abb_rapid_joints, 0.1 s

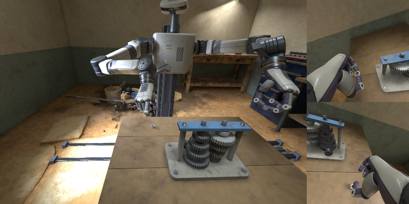R joints 65 46 -69 109 39 -76 91, 608 -168 79, 13 29 -95, 91 -41 0, 19, tips 17 23 106, 17 70 107, 7 43 73, -10 40 65, -21 39 59. L joints 99 34 -99 70 77 -54 63, 752 189 181, 7 -30 -95, -97 -25 0, 5, tips 18 -32 106, 19 -60 108, 6 -44 67, -10 -41 60, -21 -40 54. Torso joints 602. Base. Camera 1124 -206 386, -90 6 -43, 5 100 3
T_ROB_R: MoveAbsJ [64.9,46.1,-69.4,108.9,38.6,-76.4,91.1], vmax, fine, tool0;
T_ROB_R: g_MoveTo 19.0;
T_ROB_R: Set_thumb [16.5,22.5,106.3];
T_ROB_R: Set_index [17.2,69.6,106.6];
T_ROB_R: Set_middle [6.5,43.4,73.4];
T_ROB_R: Set_ring [-9.7,40.1,65.3];
T_ROB_R: Set_little [-21.2,39.0,59.3];
T_ROB_L: MoveAbsJ [98.9,34.5,-98.9,69.9,76.8,-53.8,62.8], vmax, fine, tool0;
T_ROB_L: g_MoveTo 5.0;
T_ROB_L: Set_thumb [17.9,-32.1,106.2];
T_ROB_L: Set_index [18.6,-60.5,107.9];
T_ROB_L: Set_middle [6.2,-43.7,66.7];
T_ROB_L: Set_ring [-9.6,-40.9,59.7];
T_ROB_L: Set_little [-21.4,-40.3,53.7];
Set_torso [602.5];
Set_base [0.0,0.0,0.0];

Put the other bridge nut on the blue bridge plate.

T_ROB_R: MoveAbsJ [61.1,48.0,-70.3,111.2,34.8,-77.1,95.1], vmax, fine, tool0;
T_ROB_R: g_MoveTo 17.5;
T_ROB_R: Set_thumb [16.6,23.5,106.3];
T_ROB_R: Set_index [16.9,68.0,107.7];
T_ROB_R: Set_middle [6.5,43.4,74.8];
T_ROB_R: Set_ring [-9.5,39.9,66.6];
T_ROB_R: Set_little [-21.2,39.0,60.3];
T_ROB_L: MoveAbsJ [98.9,34.4,-98.9,69.8,76.8,-53.8,62.8], vmax, fine, tool0;
T_ROB_L: g_MoveTo 2.0;
T_ROB_L: Set_thumb [17.9,-33.6,105.4];
T_ROB_L: Set_index [19.1,-57.3,106.5];
T_ROB_L: Set_middle [6.2,-43.7,66.6];
T_ROB_L: Set_ring [-9.6,-41.0,59.7];
T_ROB_L: Set_little [-21.1,-40.4,53.6];
Set_base [0.0,-0.1,0.0];
